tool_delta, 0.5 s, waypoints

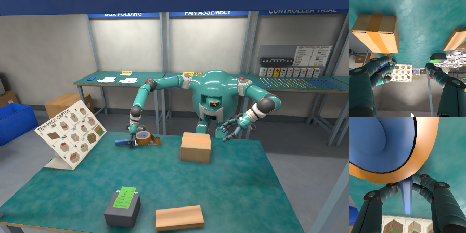R -311 739 1037, -25 97 -5, 20 0 -98, 16, tips 0 -19 146, 12 14 145, -12 14 146. L 247 511 779, -70 70 10, -14 -1 -99, 77, tips 0 47 146, 12 -47 147, -12 -47 147. Base. Camera 765, -1 46 89, 100 1 0

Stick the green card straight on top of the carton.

R500499500500500500510t500494500i500506500m500505500 L500500501500500500499t500500500i500500500m500500500 B500500500
